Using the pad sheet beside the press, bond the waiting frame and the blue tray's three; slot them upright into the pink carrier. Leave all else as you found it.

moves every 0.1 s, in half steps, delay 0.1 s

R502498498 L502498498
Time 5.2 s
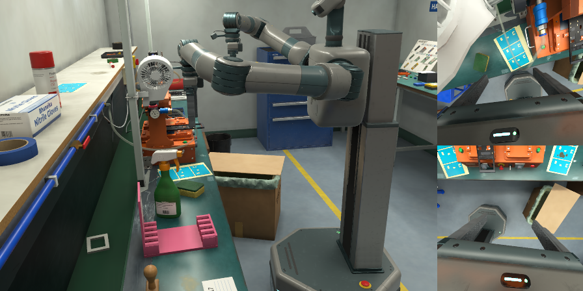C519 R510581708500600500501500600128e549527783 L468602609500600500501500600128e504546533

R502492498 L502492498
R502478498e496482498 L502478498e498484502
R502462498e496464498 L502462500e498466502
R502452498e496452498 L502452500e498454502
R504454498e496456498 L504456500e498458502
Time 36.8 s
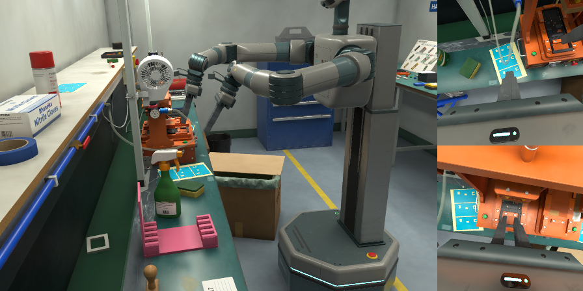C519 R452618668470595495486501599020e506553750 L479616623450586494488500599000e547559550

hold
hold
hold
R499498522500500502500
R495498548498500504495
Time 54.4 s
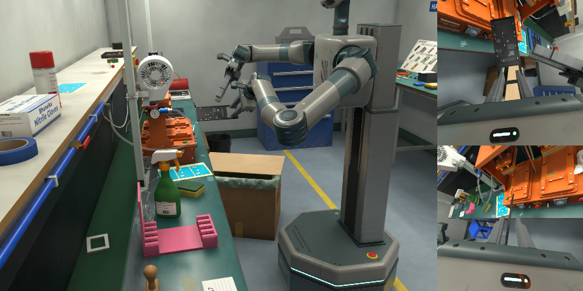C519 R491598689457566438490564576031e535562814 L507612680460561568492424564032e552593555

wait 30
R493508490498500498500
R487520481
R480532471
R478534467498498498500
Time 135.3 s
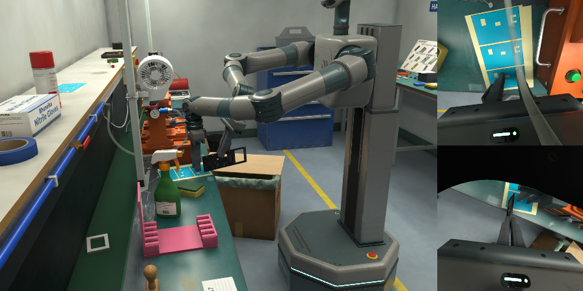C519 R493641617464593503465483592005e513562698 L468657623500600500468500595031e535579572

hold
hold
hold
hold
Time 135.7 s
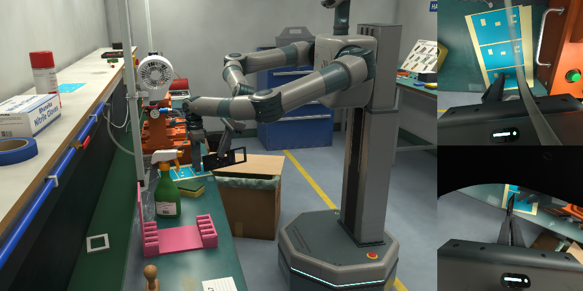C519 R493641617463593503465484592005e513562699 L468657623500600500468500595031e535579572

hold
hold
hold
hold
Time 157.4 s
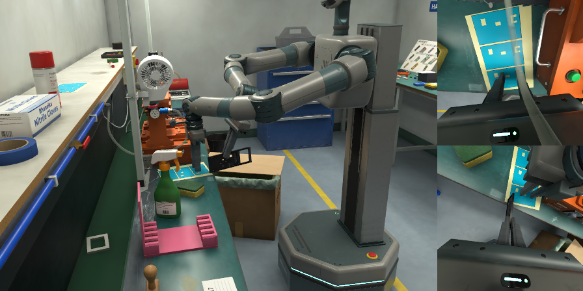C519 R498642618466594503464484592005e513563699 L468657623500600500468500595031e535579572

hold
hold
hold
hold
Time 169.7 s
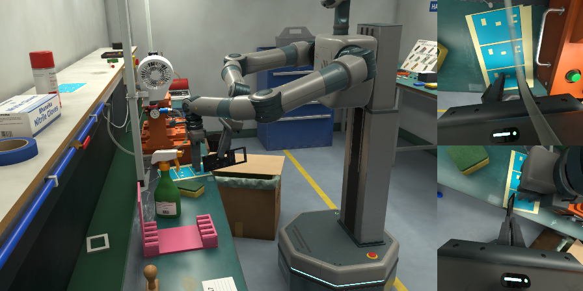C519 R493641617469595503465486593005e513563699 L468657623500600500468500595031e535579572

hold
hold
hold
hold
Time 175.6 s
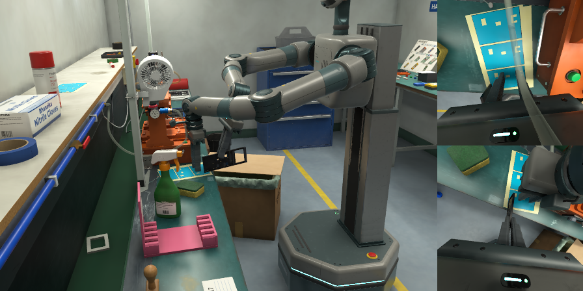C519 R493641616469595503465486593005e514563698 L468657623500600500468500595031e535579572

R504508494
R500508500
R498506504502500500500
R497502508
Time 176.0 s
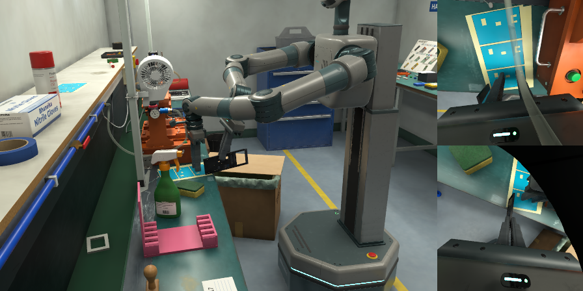C519 R494642614469595504465485592005e515564695 L468657623500600500468500595031e535579572

R497502512504500500500
R497502516506500500500
R497500516506500502500
R497500514
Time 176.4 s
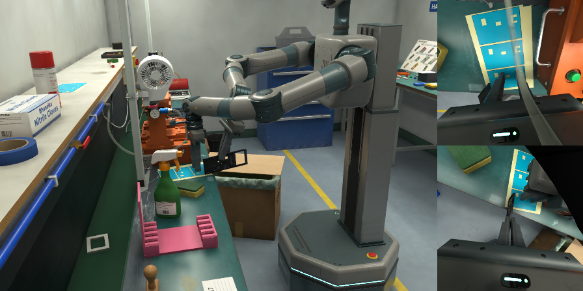C519 R493642615469595505465484592005e515564696 L468657623500600500468500595031e535579572

R497496514
R497492512
hold
hold
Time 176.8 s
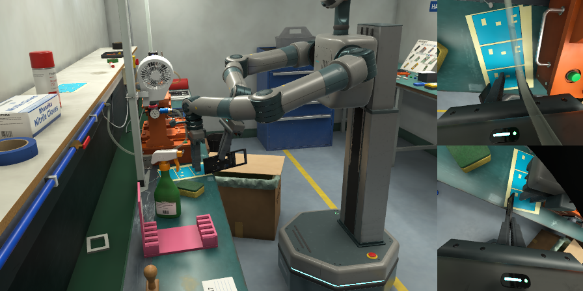C519 R493642616468595505464483592005e514564696 L468657623500600500468500595031e535579572

R497496508
hold
hold
hold
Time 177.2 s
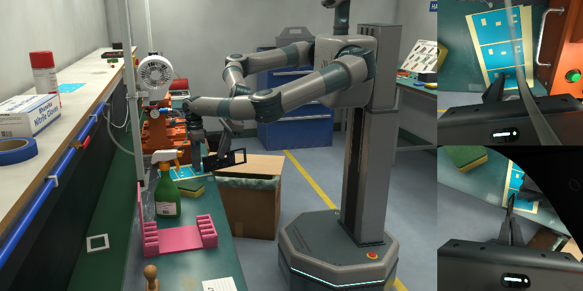C519 R493642617468595507465481592005e515563696 L468657623500600500468500595031e535579572

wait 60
R504498496500504498500
R505498490498508496500
R505498490
R504498494
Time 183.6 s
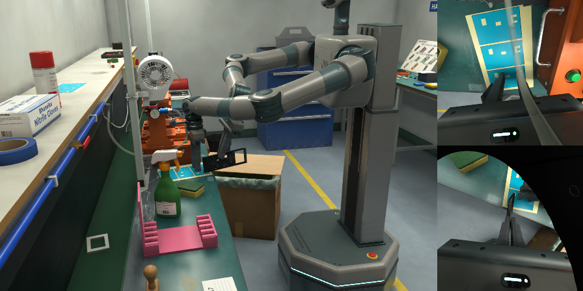C519 R493641616469595508467482592005e515563695 L468657623500600500468500595031e535579572

hold
hold
hold
hold
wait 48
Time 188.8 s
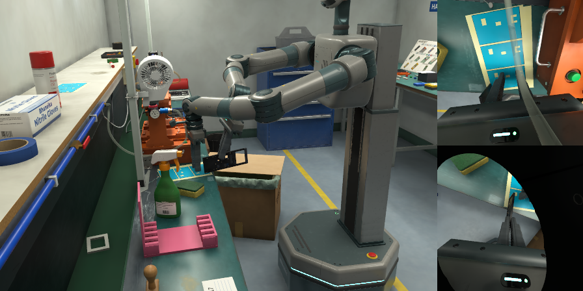C519 R493641615470595508468483593005e515563694 L468657623500600500468500595031e535579572

hold
hold
hold
hold
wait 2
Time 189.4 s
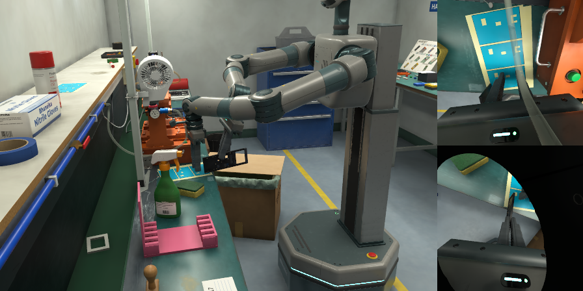C519 R493641615470595508468483593005e515563694 L468657623500600500468500595031e535579572

hold
hold
hold
hold
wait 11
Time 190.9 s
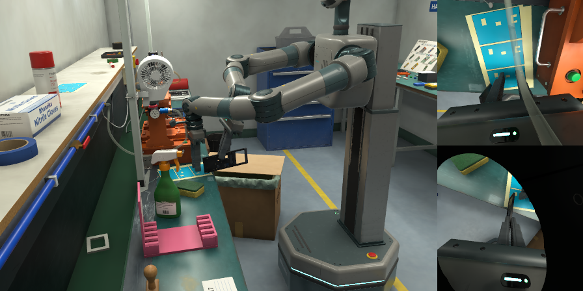C519 R493641615470595508468483593005e515563694 L468657623500600500468500595031e535579572

hold
hold
hold
hold
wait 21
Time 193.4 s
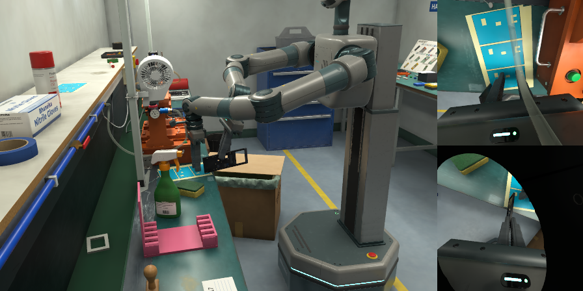C519 R493641615470595508468483593005e515563694 L468657623500600500468500595031e535579572

hold
hold
hold
hold
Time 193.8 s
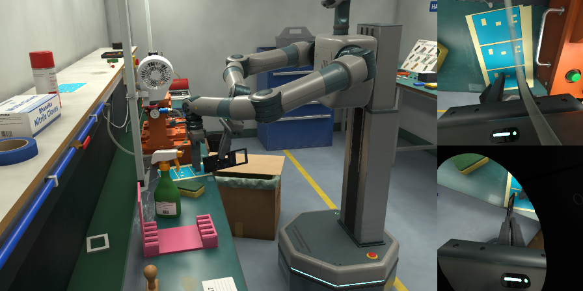C519 R493641615470595508468483593005e515563694 L468657623500600500468500595031e535579572

hold
hold
hold
hold
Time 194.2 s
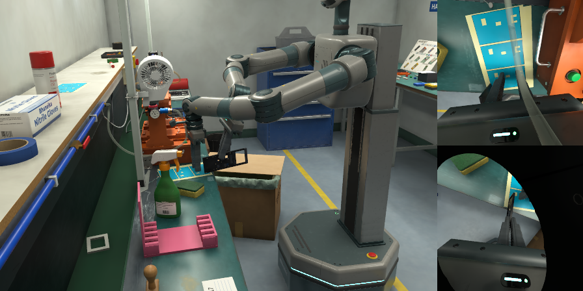C519 R493641615470595508468483593005e515563694 L468657623500600500468500595031e535579572

hold
hold
hold
hold
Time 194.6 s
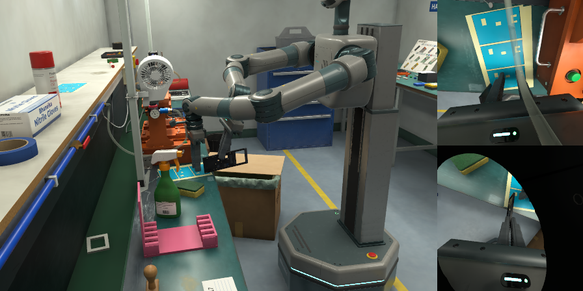C519 R493641615470595508468483593005e515563694 L468657623500600500468500595031e535579572

hold
hold
R499490510493498511500
R499478518487494521500
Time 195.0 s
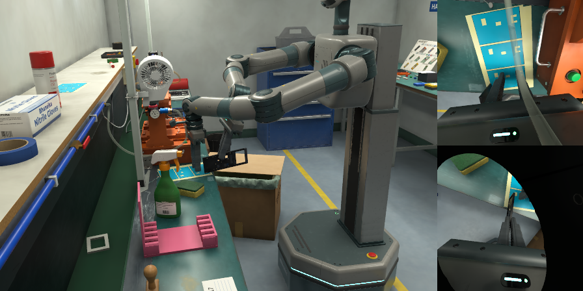C519 R493641615470595508468483593005e515563694 L468657623500600500468500595031e535579572

R497460522482494529500e474468558
R495448520482494531500e477460552
R495448514488496525500
R497454508493498517500
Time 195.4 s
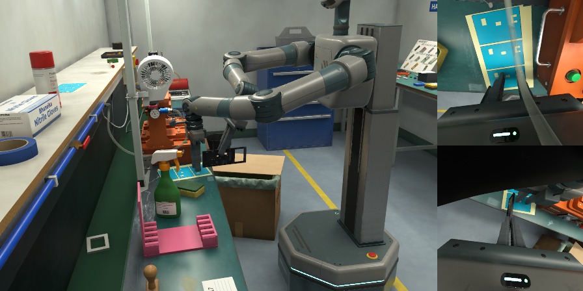C519 R493637618457590499468486594005e512559701 L468657623500600500468500595031e535579572

R498464504497500508500
R498472502
R500476502
R498474502
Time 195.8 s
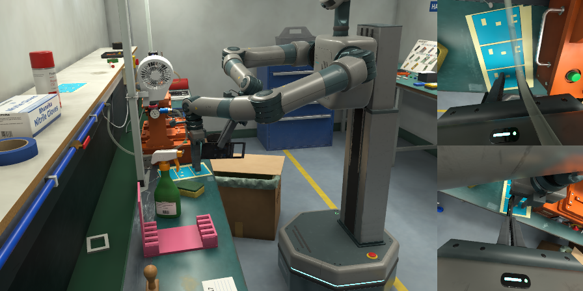C519 R492631619452587496468486594005e511555704 L468657623500600500468500595031e535579572

R498472502
R498474502
R498480502
R500490502
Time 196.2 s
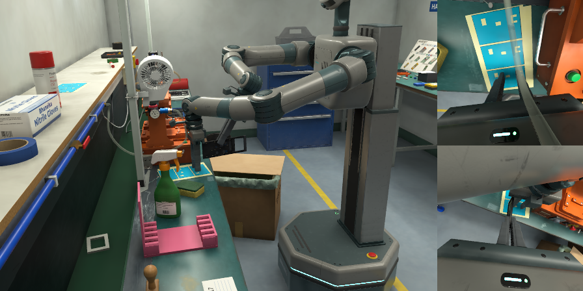C519 R492627619452588496467487594005e511554704 L468657623500600500468500595031e535579572

R500506502
R502522500
R504534500
R506540500
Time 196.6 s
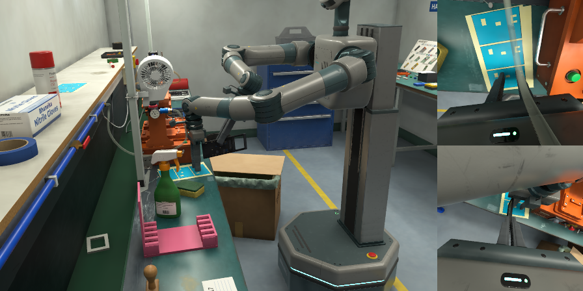C519 R492627619451587496468487594005e511554704 L468657623500600500468500595031e535579572

R504528500
R502516502
R502506502
hold
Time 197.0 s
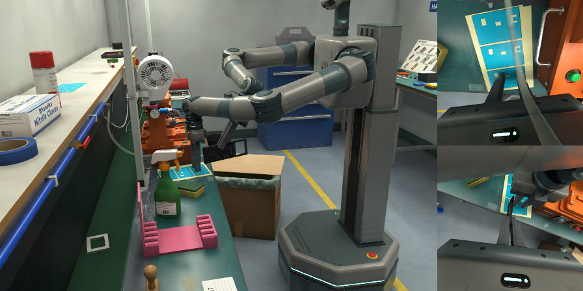C519 R493632618451587496468486594005e511557703 L468657623500600500468500595031e535579572

hold
hold
hold
hold
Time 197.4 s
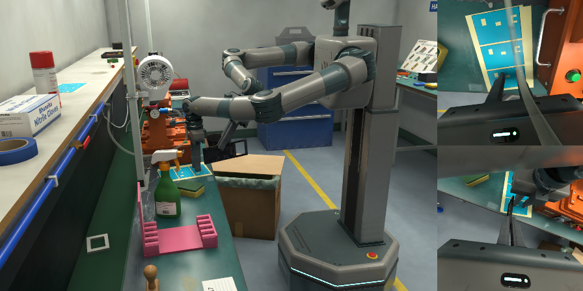C519 R493633618451587496468486594005e511557703 L468657623500600500468500595031e535579572

hold
hold
hold
hold
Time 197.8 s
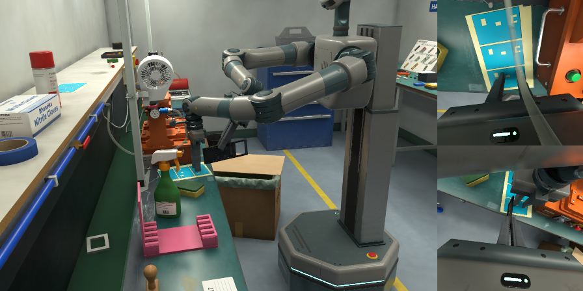C519 R493633618451587496468486594005e511557703 L468657623500600500468500595031e535579572

hold
hold
hold
hold
hold
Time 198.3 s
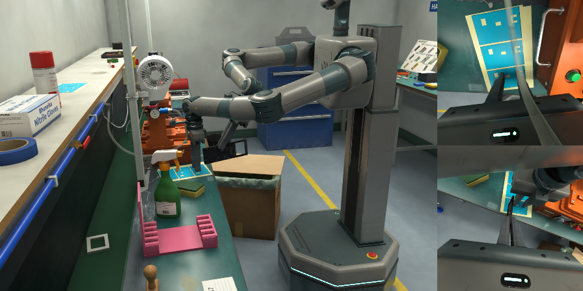C519 R493633618451587496468486594005e511557703 L468657623500600500468500595031e535579572

hold
hold
hold
hold
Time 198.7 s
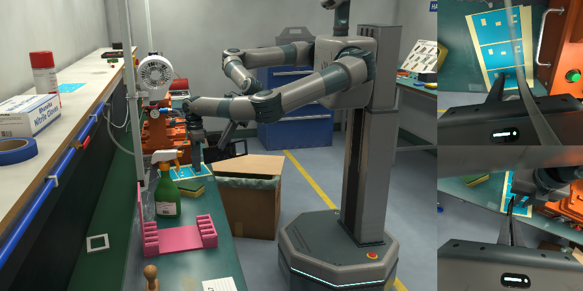C519 R493633618451587496468486594005e511557703 L468657623500600500468500595031e535579572

hold
hold
hold
hold
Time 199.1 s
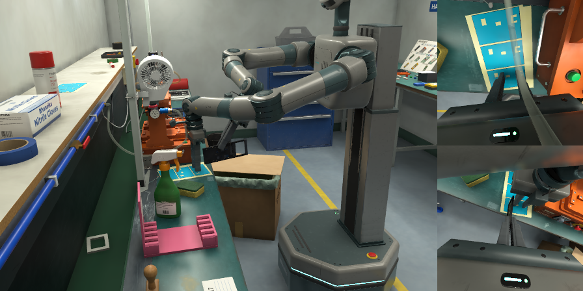C519 R493633618451587496468486594005e511557703 L468657623500600500468500595031e535579572

hold
hold
hold
hold
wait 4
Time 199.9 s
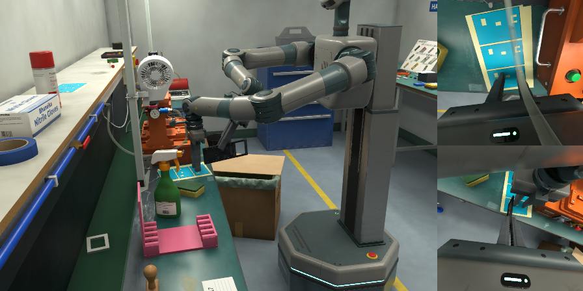C519 R493633618451587496468486594005e511557703 L468657623500600500468500595031e535579572

hold
hold
hold
hold
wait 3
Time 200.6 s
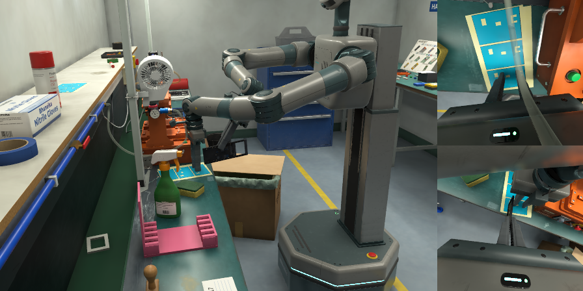C519 R493633618451587496468486594005e511557703 L468657623500600500468500595031e535579572

hold
hold
hold
hold
hold
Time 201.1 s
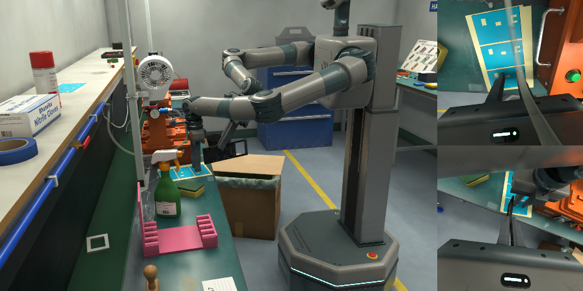C519 R493633618451587496468486594005e511557703 L468657623500600500468500595031e535579572

hold
hold
hold
hold
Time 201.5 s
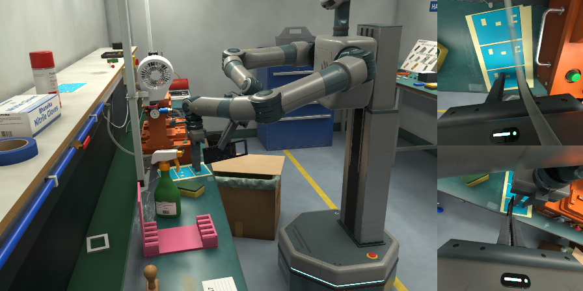C519 R493633618451587496468486594005e511557703 L468657623500600500468500595031e535579572

hold
hold
hold
hold
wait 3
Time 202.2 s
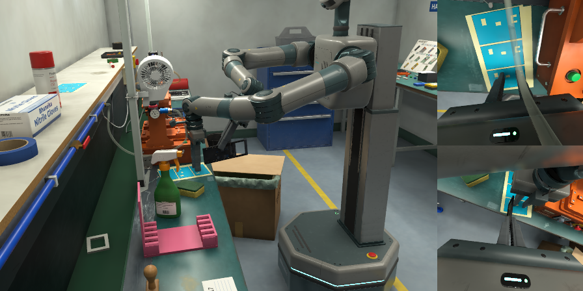C519 R493633618451587496468486594005e511557703 L468657623500600500468500595031e535579572

hold
hold
hold
hold
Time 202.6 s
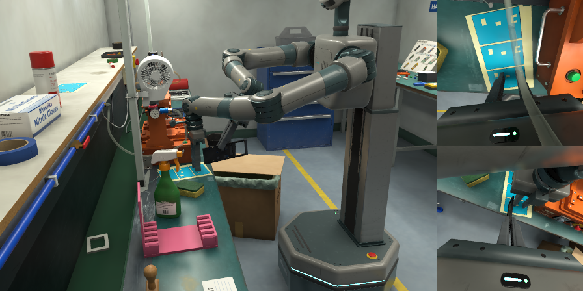C519 R493633618451587496468486594005e511557703 L468657623500600500468500595031e535579572

hold
hold
hold
hold
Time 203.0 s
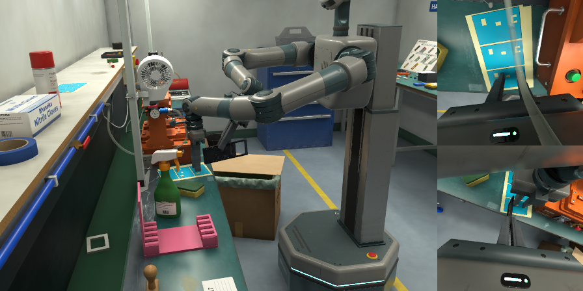C519 R493633618451587496468486594005e511557703 L468657623500600500468500595031e535579572

hold
hold
hold
hold
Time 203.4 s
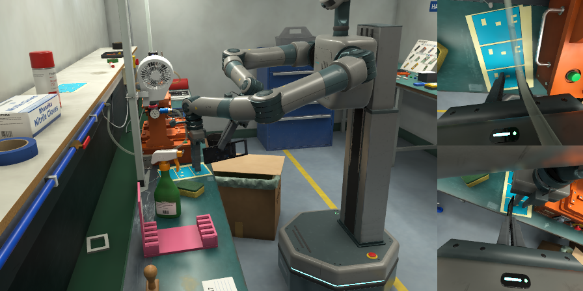C519 R493633618451587496468486594005e511557703 L468657623500600500468500595031e535579572

hold
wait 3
R502510494500502498500
R503520484498506498500
R504532474498508498500
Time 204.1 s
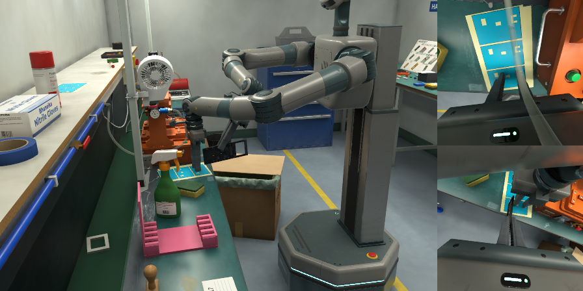C519 R493633618451587496468487594005e511558703 L468657623500600500468500595031e535579572

R504536470498510498500
R504534474
R503530482498506500500
R501524490
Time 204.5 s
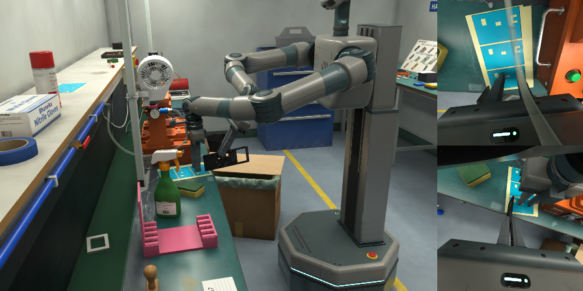C519 R493639613452588498473488595005e514562698 L468657623500600500468500595031e535579572

R502518498
R500512500
hold
R500502502
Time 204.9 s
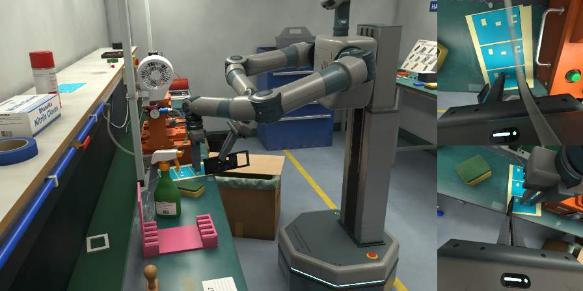C519 R493642612451587498474488596005e514565696 L468657623500600500468500595031e535579572

hold
hold
hold
hold
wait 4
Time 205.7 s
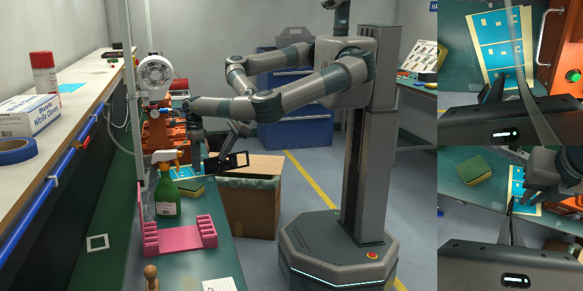C519 R493642612451587497474488596005e514565696 L468657623500600500468500595031e535579572

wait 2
R500500506
R499500510
R497500512504500500500
R495500514506500500500
R495500514508500499500
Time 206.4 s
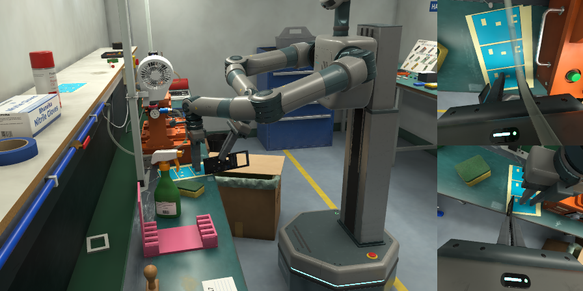C519 R493642613451587497474488596005e514565697 L468657623500600500468500595031e535579572

R495500514508500501500
R497496512
R497492512
hold
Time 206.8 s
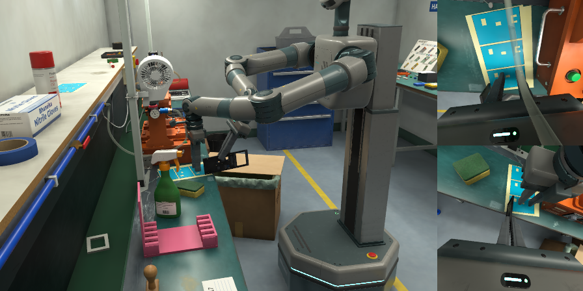C519 R493642614451587499472486595005e514565697 L468657623500600500468500595031e535579572

hold
hold
hold
hold
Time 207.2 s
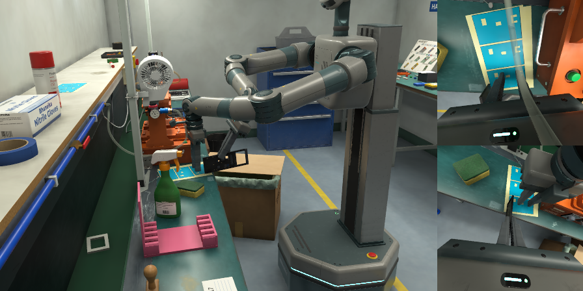C519 R493641614451587499472485595005e514564698 L468657623500600500468500595031e535579572

hold
hold
hold
hold
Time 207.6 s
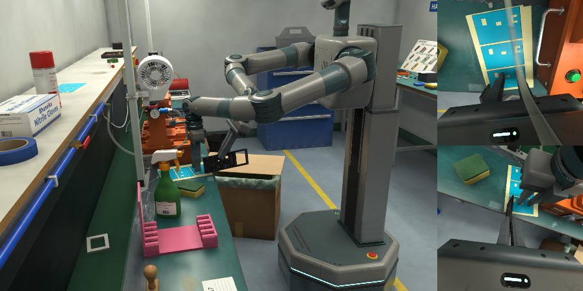C519 R493641615451587499472485595005e514564698 L468657623500600500468500595031e535579572

hold
hold
hold
hold
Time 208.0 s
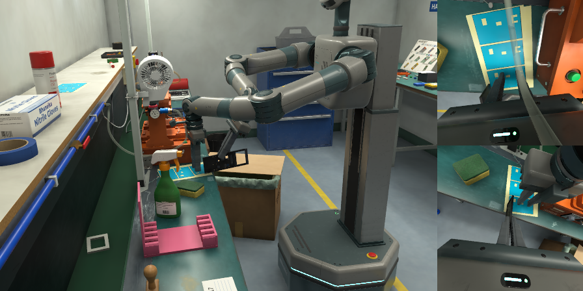C519 R493641615451587499472485595005e514564698 L468657623500600500468500595031e535579572

hold
hold
hold
hold
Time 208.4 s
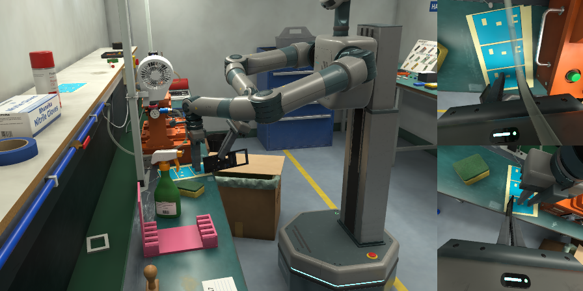C519 R493641615451587499472485595005e514564698 L468657623500600500468500595031e535579572

hold
R498496506
R498492506506504500500
R498490506
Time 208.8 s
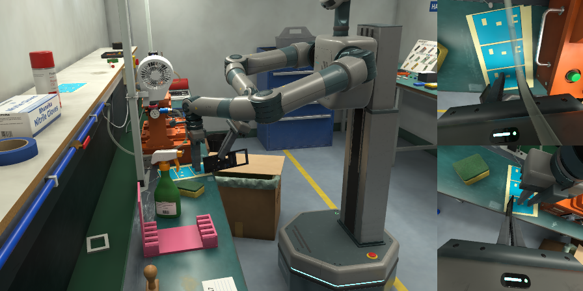C519 R493641615451587499472485595005e514564698 L468657623500600500468500595031e535579572

R498490506506504502500
R498492506
hold
hold
